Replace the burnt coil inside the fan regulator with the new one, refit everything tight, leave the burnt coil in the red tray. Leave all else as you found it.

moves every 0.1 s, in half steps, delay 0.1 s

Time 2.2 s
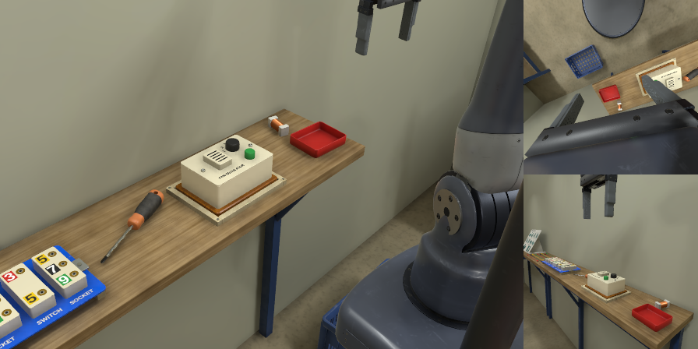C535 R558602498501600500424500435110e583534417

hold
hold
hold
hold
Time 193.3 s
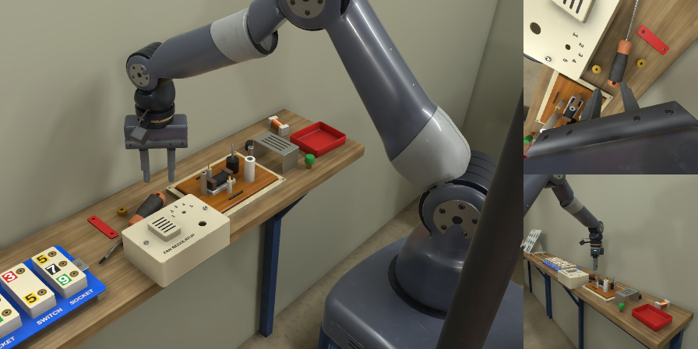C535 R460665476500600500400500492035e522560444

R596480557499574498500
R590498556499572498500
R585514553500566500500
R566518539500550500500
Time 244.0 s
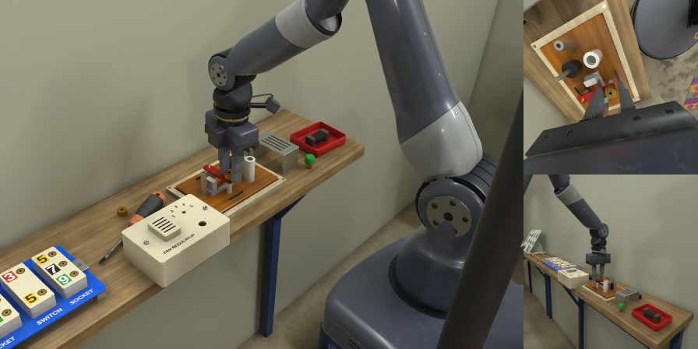C535 R492669485500600500574499432027e539550449

R503498500503386500500
R503500500502384499500
R502498499500386500500
R500498500500394500473
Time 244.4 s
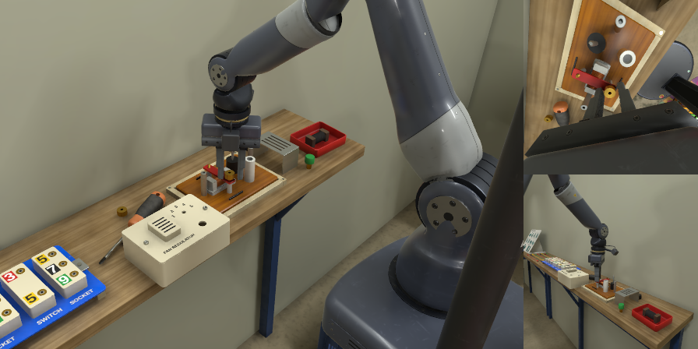C535 R492669485500600500599500511027e538550448

R503498500501434502500
R503500500500474500500
hold
hold
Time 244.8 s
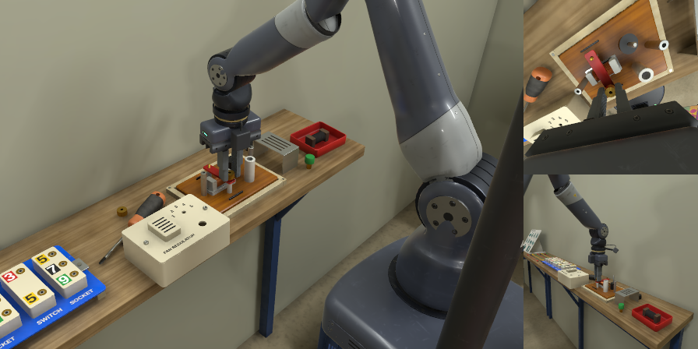C535 R491669485500600500581500559018e538550448

hold
R504500502500550500500
R504500502500600500500
R504500502500618500500
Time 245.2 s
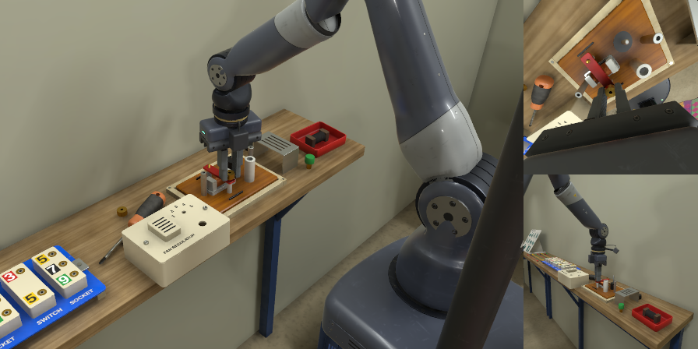C535 R491669485500600500588500548017e538550448

R504500502500620500500
R504500502498620501500
R504500502498622501500
R506500501498622501500
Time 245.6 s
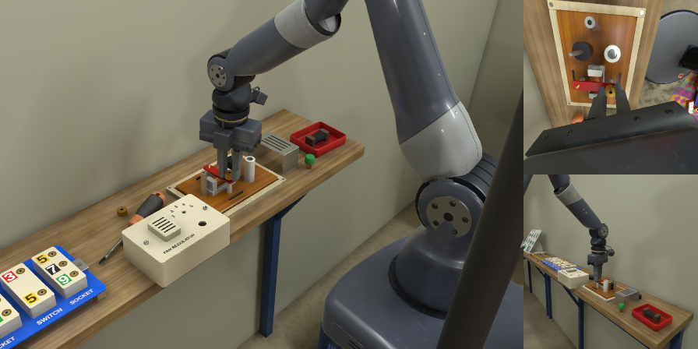C535 R491669485500600500589500454017e538550448

R506500501500620500500
R506500501499622498500
R506500501497620500500
R506500501497618500500
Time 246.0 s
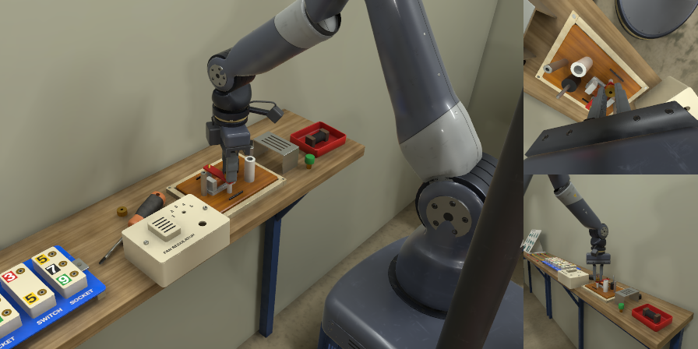C535 R491669485500600500531500405017e538550448

R506500501499618498500
R506500501499620498500
R506500501497622500500
R506500501497622500500
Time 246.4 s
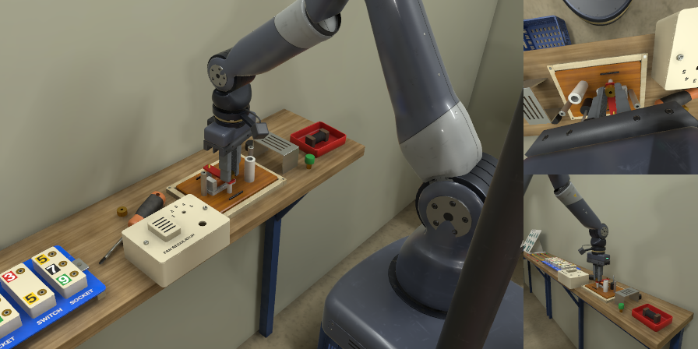C535 R491669485500600500438500422017e538550448

R506500501497620500500
R506500501500620500500
R506500501500622500500
R506500501497622500500
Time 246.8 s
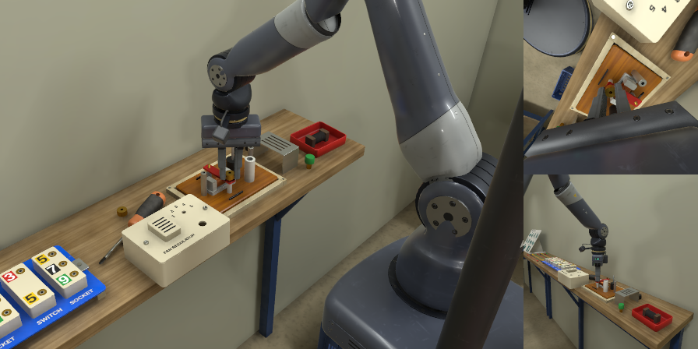C535 R491670485500600500400500498017e538550448

R504500502498620501500
R504500502498620501500
R504500502500620500500
R504500502500620500500
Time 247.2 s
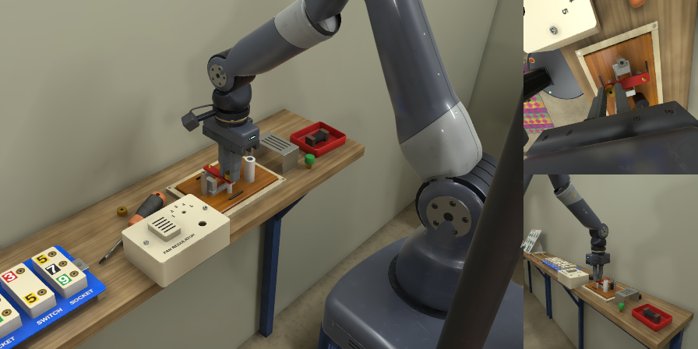C535 R491670485500600500435500576017e538550449

R504500502500620500500
R504500502498622501500
R504500502498612501510
R504498502499572498500
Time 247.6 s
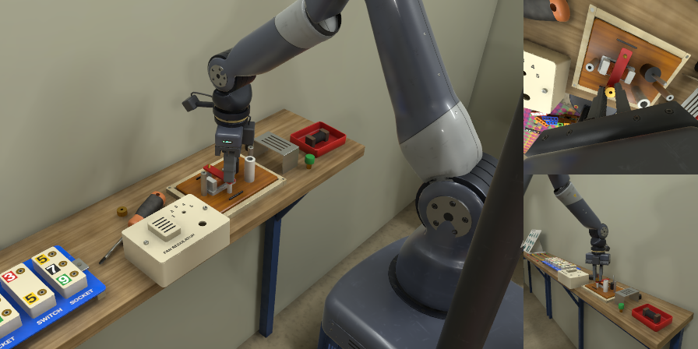C535 R491670485500600500516500599017e538550448

R503498500499528498500
hold
hold
hold
R503500500501452502500
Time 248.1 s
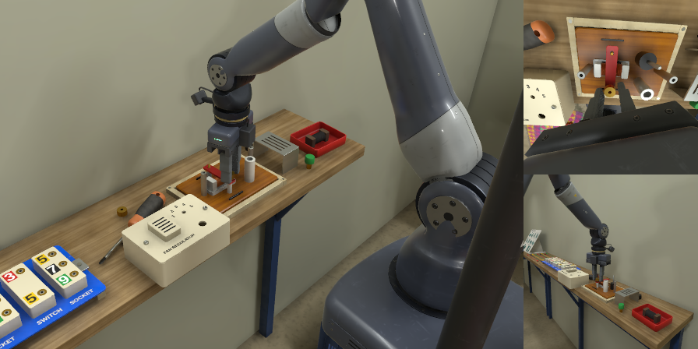C535 R492669485501600500537500593027e538550449

R503500500501402502500
R503498500500384500500
R502498499500384500500
R502500499500380500500
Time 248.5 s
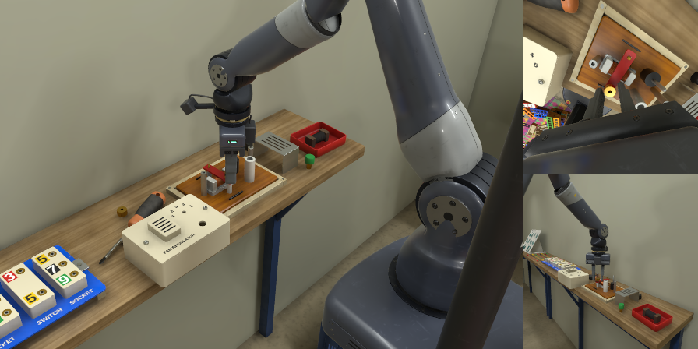C535 R492670485500600500481500598027e538550449

R502500499501380502500
R503498500501382502500
R503498500500382500500
R501498502502382499500
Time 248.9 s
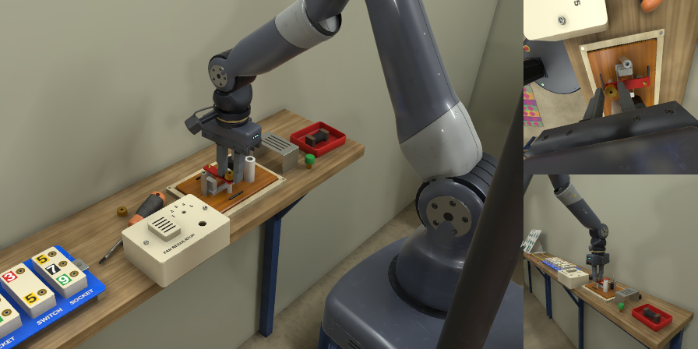C535 R492670485500600500412500548027e539550449

R500500500501382502500
R502498499500382500500
R503498500500380500500
R502498499500380500500
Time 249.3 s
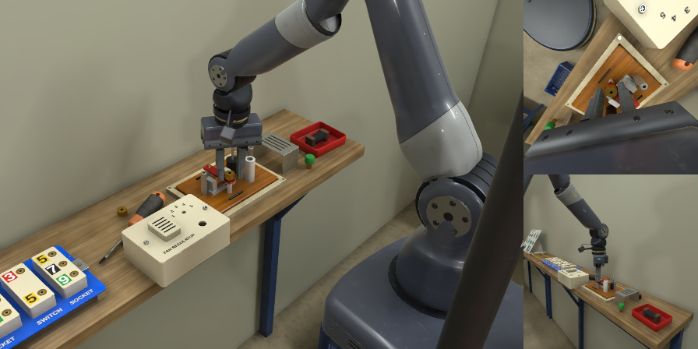C535 R492670485500600500407500463027e538550449

R502500499501382502500
R503500500501382502500
R503498500502380499500
R503498500502382499500
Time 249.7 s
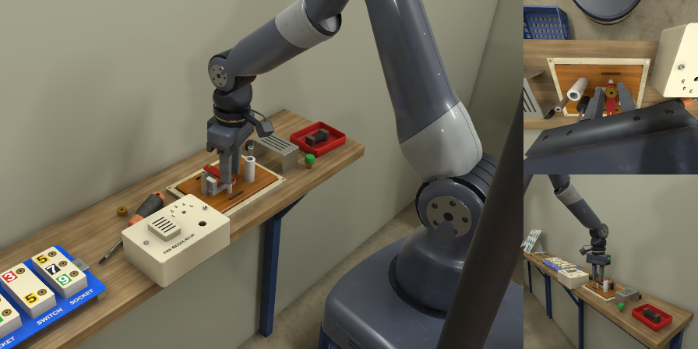C535 R492670485500600500469500405027e539550449

R502500499501382502500
R502500499501380502500
R502498499500384500500
R500498500500384500500
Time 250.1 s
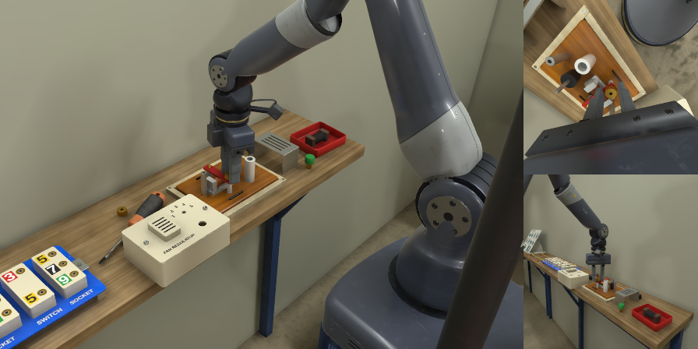C535 R492670485500600500555500416027e538550449

R501498502500382500500
R503498500503380500500
R503500500501384502500
R502500499500384500500
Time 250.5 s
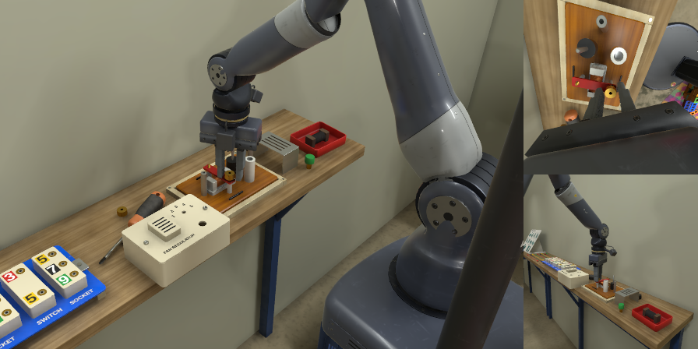C535 R492670485500600500599500489027e538550449

R503498500500390500473
R502498499501430502500
R502498499501476502500
hold
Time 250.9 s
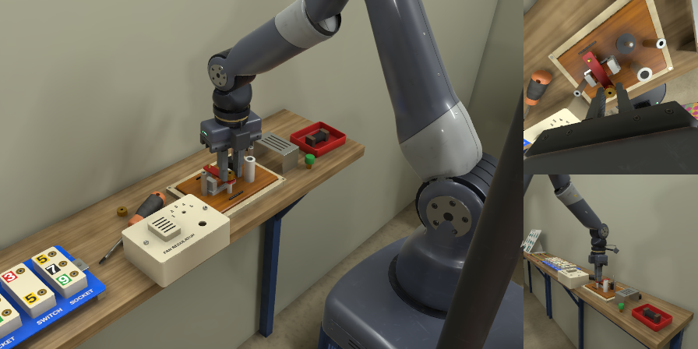C535 R491670485500600500582500557018e538550449

hold
hold
R506500501500550500500
R506500501499598498500
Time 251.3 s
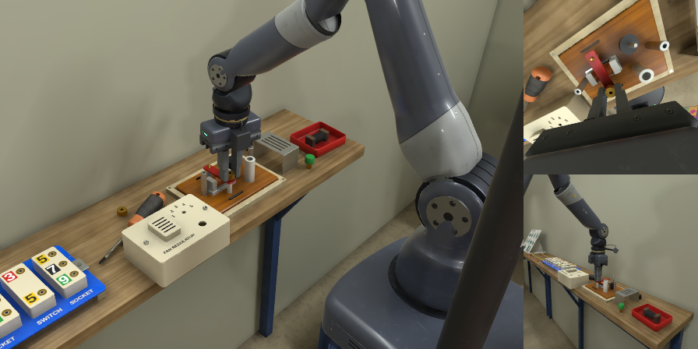C535 R491670485500600500583500555017e538550448

R506500501499616498500
R504500502499622498500
R503500500500620500500
R503500500500618500500
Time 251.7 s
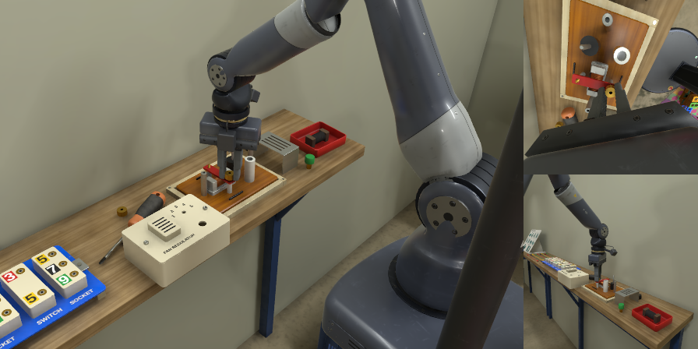C535 R491670485500600500596500474017e538550449

R503500500498620501500
R504500502498618501500
R504500502498618501500
R504500502500620500500
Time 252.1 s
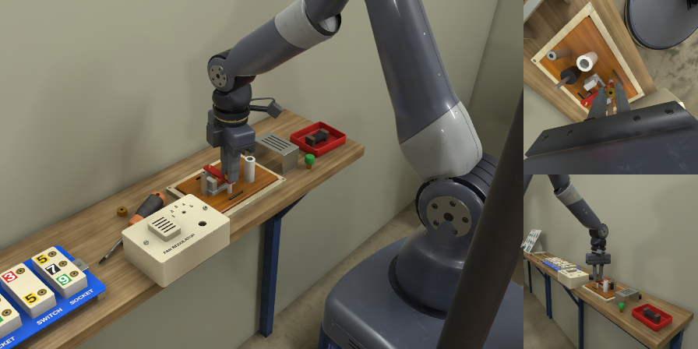C535 R491670485500600500542500409017e538550448

R504500502499620498500
R504500502497618500500
R504500502498618501500
R504500502500620500500
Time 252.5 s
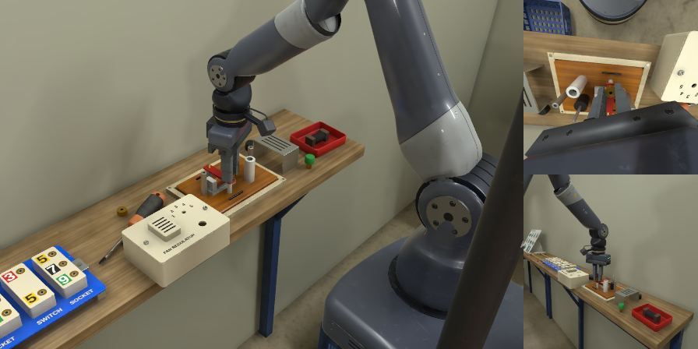C535 R491670485500600500456500410017e538550449

R504500502500618500500
R504500502498620501500
R504500502498620501500
R504500502498618501500
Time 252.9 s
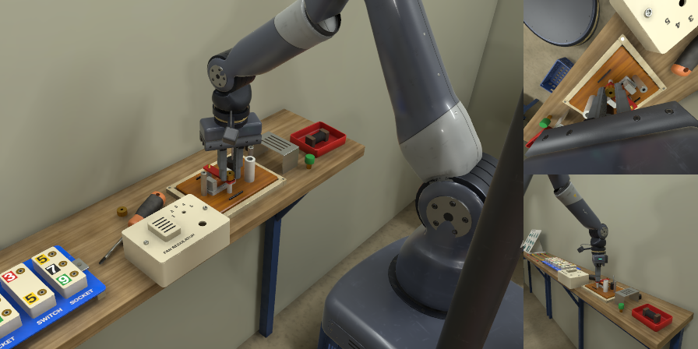C535 R491670485500600500403500477017e538550448

R504500502498618501500
R504500502498618501500
R504500502498618501500
R504500502498618501500
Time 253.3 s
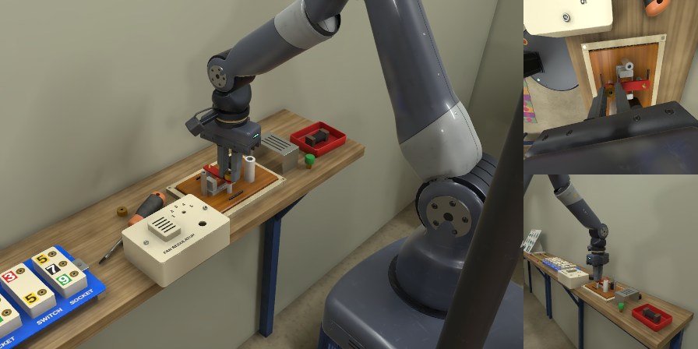C535 R491670485500600500414500551017e538550448

R506500501498620501500
R506500501499618498500
R506500501499618498500
R506500501499610498510
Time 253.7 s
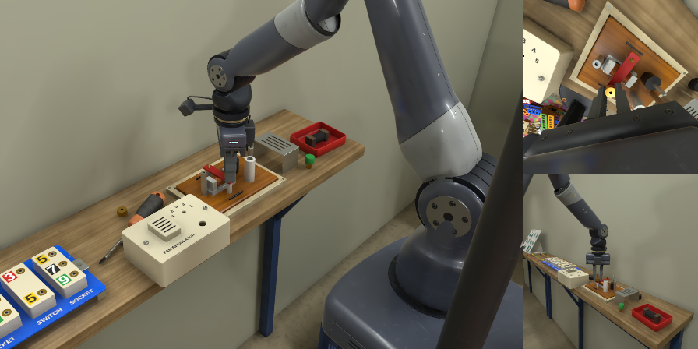C535 R491670485500600500485500599017e538550449

R506500501500572500500
R506498501500526500500
hold
R500498500
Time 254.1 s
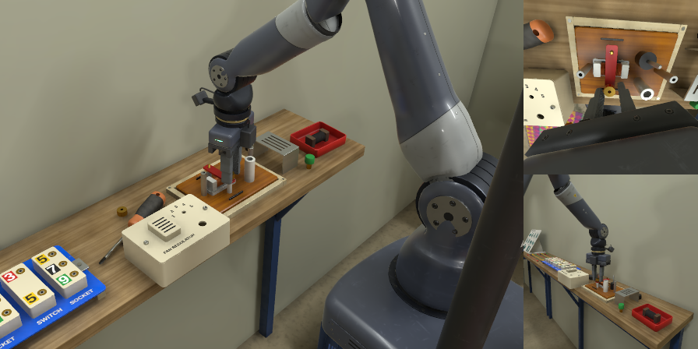C535 R492670485500600500537500593027e539550449

hold
hold
hold
R502500499500452500500
R502500499500402500500
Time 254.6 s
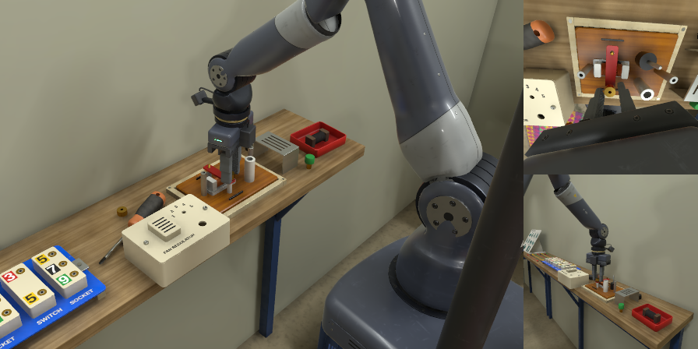C535 R492670485500600500533500594027e538550449

R503498500500384500500
R503498500500384500500
R503498500500382500500
R502500499501382502500
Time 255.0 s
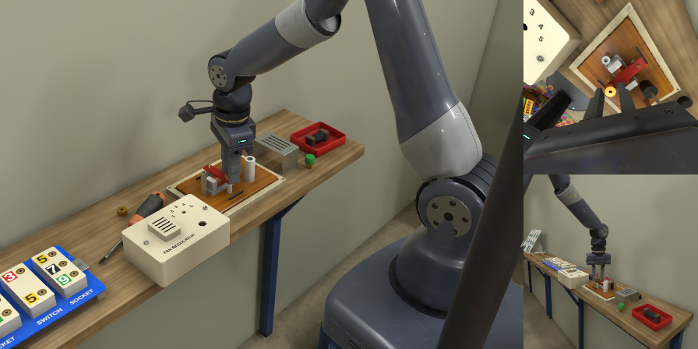C535 R492670485500600500450500587027e538550449

R502500499501382502500
R502498499500382500500
R501498502500382500500
R501500502500382500500
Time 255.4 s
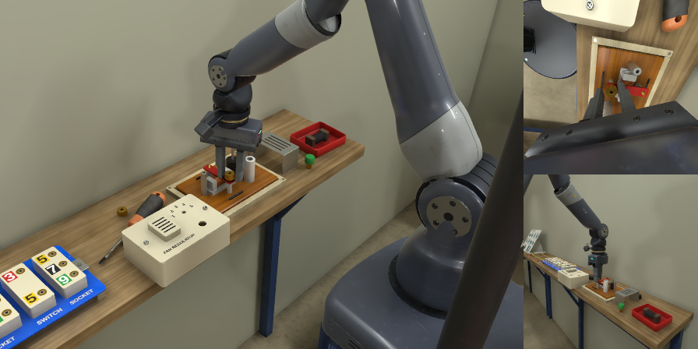C535 R492670485500600500401500517027e538550449

R503500500501382502500
R502498499501384502500
R502498499502382499500
R503498500502380499500
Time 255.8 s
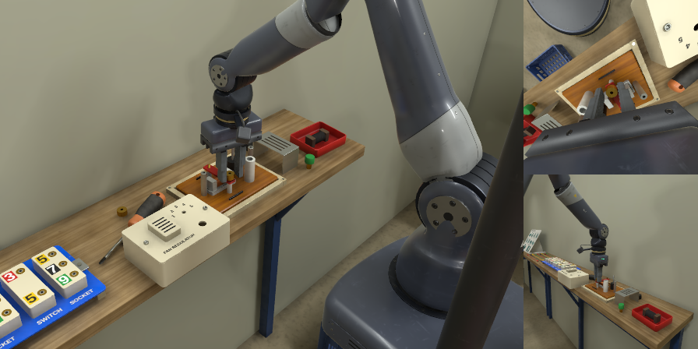C535 R492670485500600500424500435027e538550449

R503500500500382500500
R502498499501382502500
R502498499501382502500
R502498499500382500500
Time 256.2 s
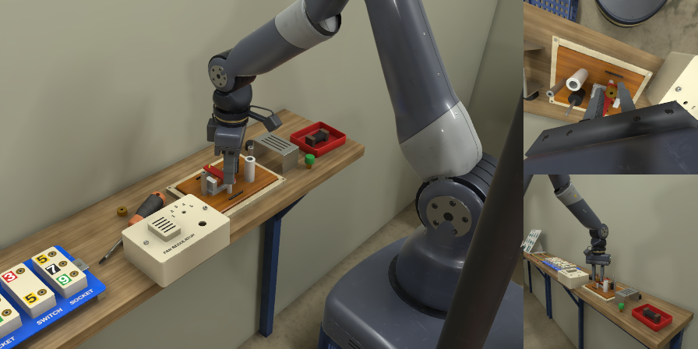C535 R492670485500600500491500400027e538550449

R503500500500384500500
R503500500503382500500
R503498500503384500500
R500498500500380500500
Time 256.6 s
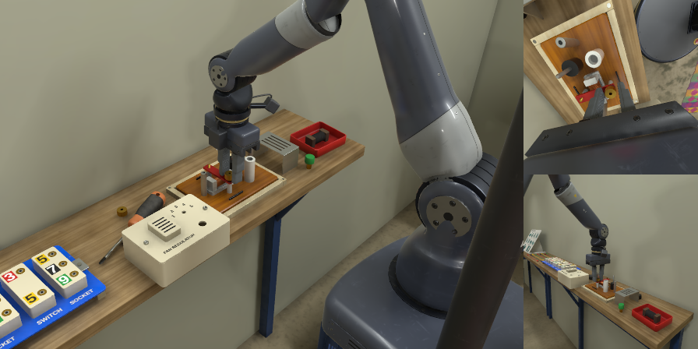C535 R492670485500600500578500437027e538550449

R500498500500380500500
R503500500500382500500
R503498500501382502500
R502498499501390502473
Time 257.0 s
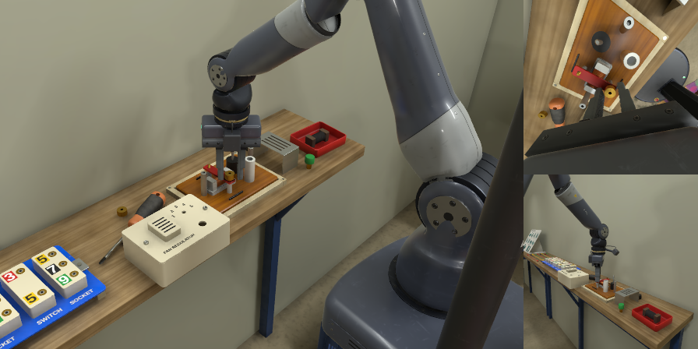C535 R492670485500600500598500521027e538550449

R502498499500432500500
R502500499500474500500
hold
hold
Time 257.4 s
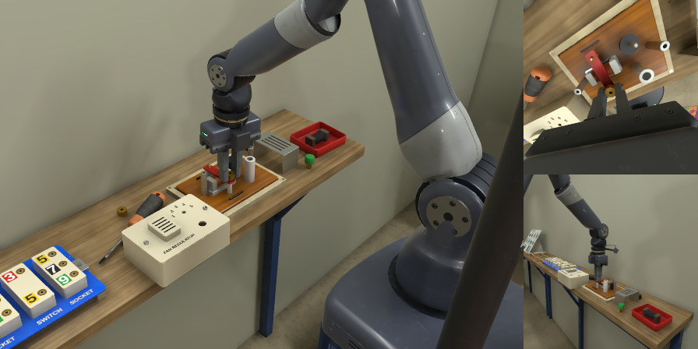C535 R491670485500600500581500559017e538550449

hold
R504500502500550500500
R504500502500600500500
R504500502500620500500
R504500502500620500500
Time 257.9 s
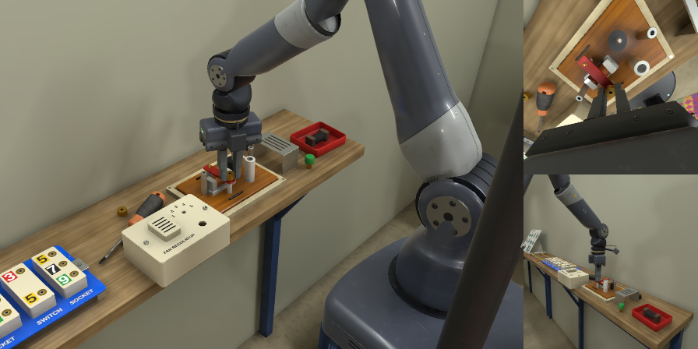C535 R491670485500600500596500528017e538550449

R504500502500620500500
R504500502497620500500
R504500502497622500500
R504500502500622500500
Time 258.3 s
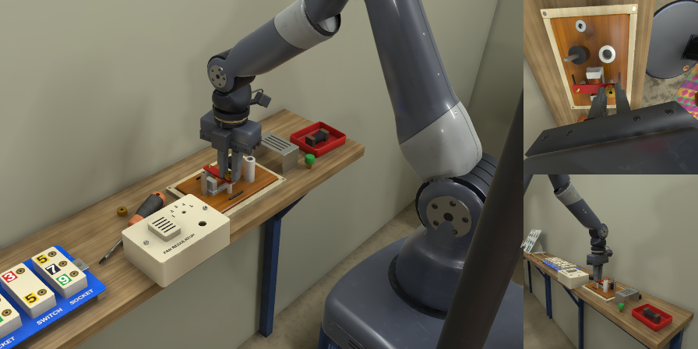C535 R491670485500600500583500445017e538550449

R504500502500620500500
R504500502500618500500
R504500502499622498500
R504500502497620500500
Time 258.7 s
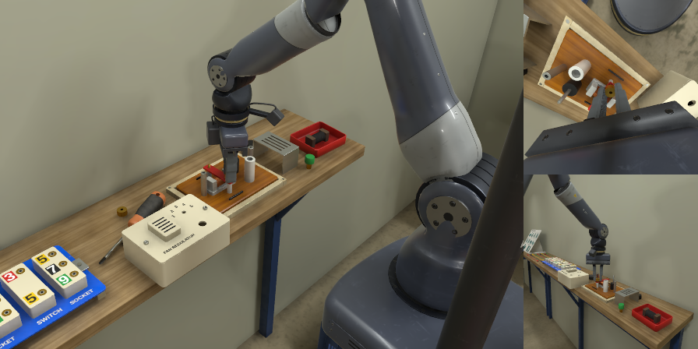C535 R491670485500600500510500400017e538550449

R504500502498620501500
R504500502500622500500
R504500502500620500500
R504500502498618501500
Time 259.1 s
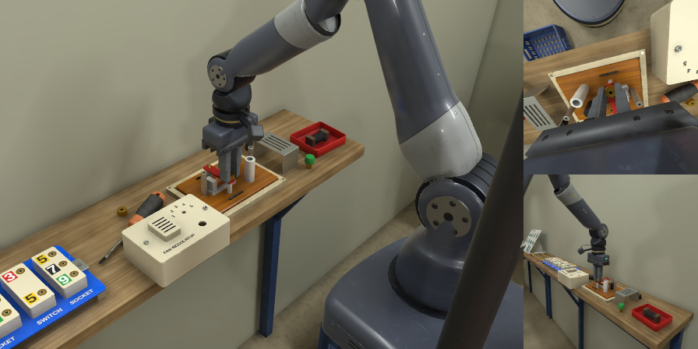C535 R491670485500600500429500429017e538550449

R504500502498620501500
R504500502498620501500
R504500502498622501500
R504500502498622501500
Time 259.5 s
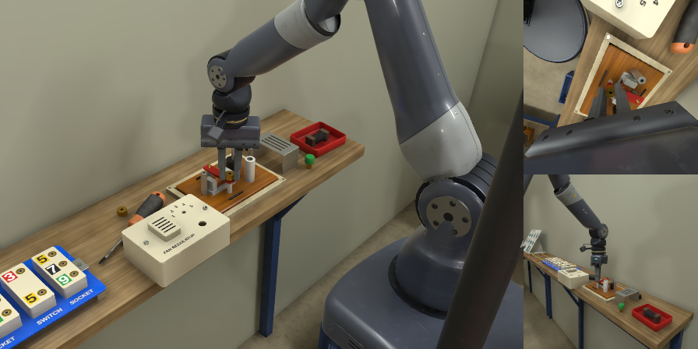C535 R491670485500600500400500508017e538550448

R504500502498622501500
R504500502498620501500
R504500502498622501500
R504500502499622498500
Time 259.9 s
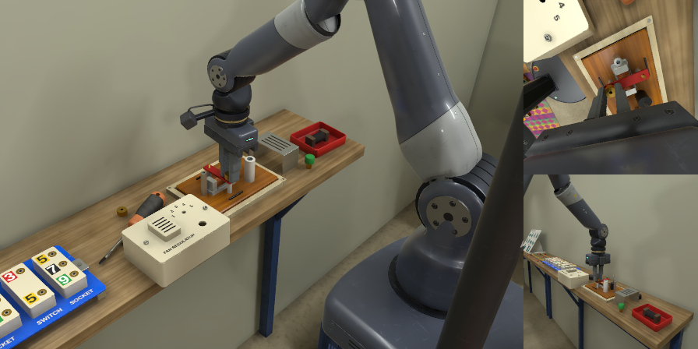C535 R491670485500600500443500582017e538550449

R504500502499622498500
R504500502500614500510
R504500502500572500500
R503498500
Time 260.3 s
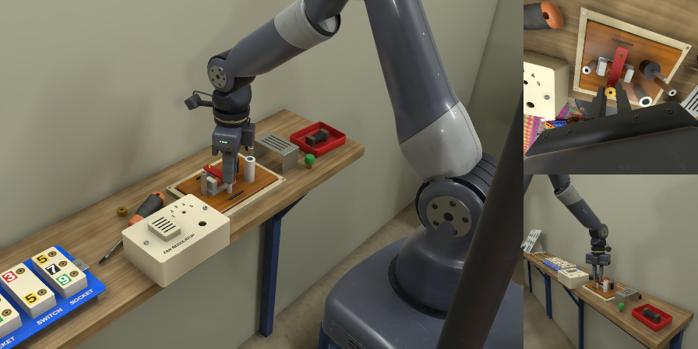C535 R491670485500600500517500599019e538550449

R502498499
hold
hold
R502500499500452500500
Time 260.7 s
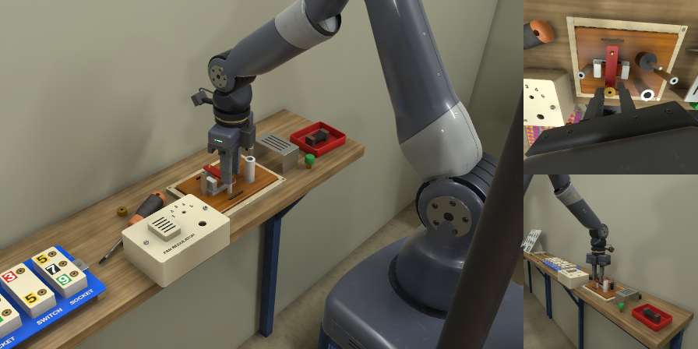C535 R492670485500600500537500593027e538550449

R502500499500404500500
R503498500500384500500
R503498500500382500500
R503498500501382502500
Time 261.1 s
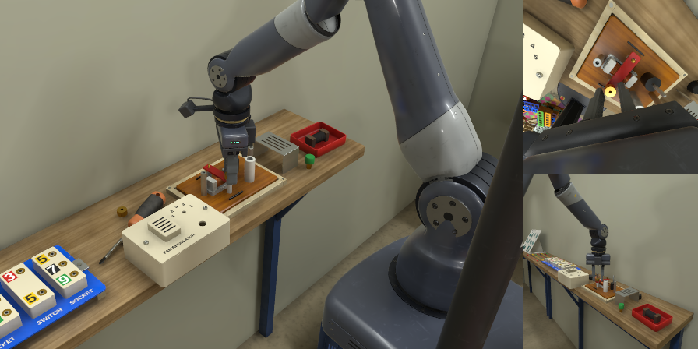C535 R492670485500600500471500596027e538550449

R502500499501380502500
R502498499500380500500
R500498500500384500500
R501500502500382500500
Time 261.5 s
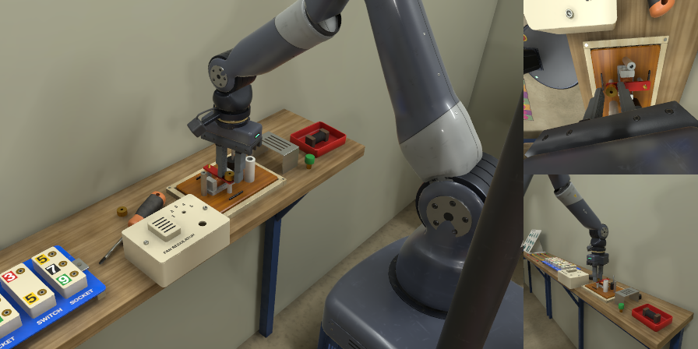C535 R492670485500600500407500538027e538550449

R503500500500382500500
R503498500501382502500
R502498499501384502500
R502498499503382500500
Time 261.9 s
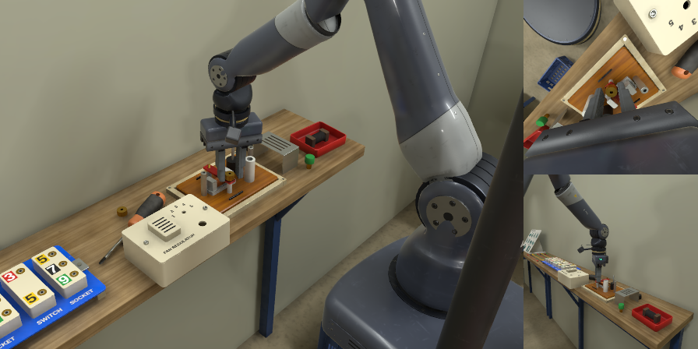C535 R492670485500600500412500453027e538550449

R503500500502382499500
R503500500500382500500
R502498499500380500500
R502498499501384502500
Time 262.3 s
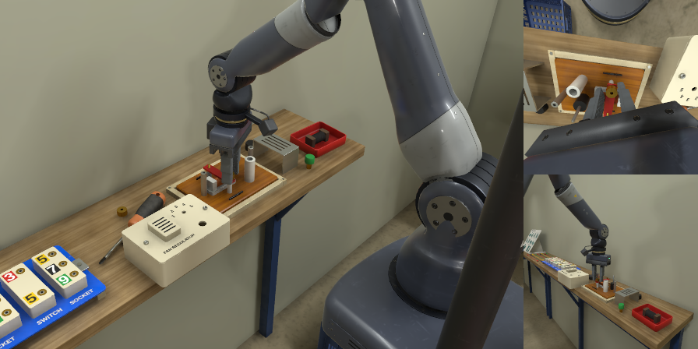C535 R492670485500600500480500402027e538550449

R503498500501382502500
R503500500502384499500
R500498500502382499500
R500498500500382500500
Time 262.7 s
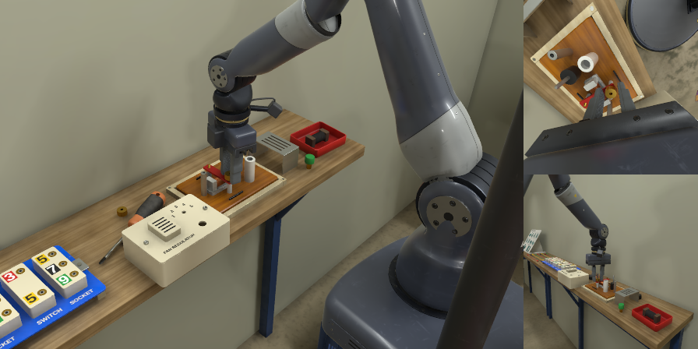C535 R492670485501600500563500422027e538550449

R503500500501382502500
R503500500501380502500
R502498499500384500500
R502498499500382500500
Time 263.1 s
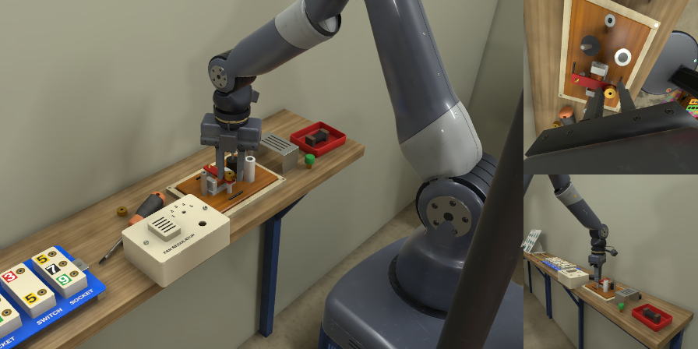C535 R492670485500600500599500488027e538550449

R502500499501390502473
R503498500501432502500
R503498500500474500500
hold
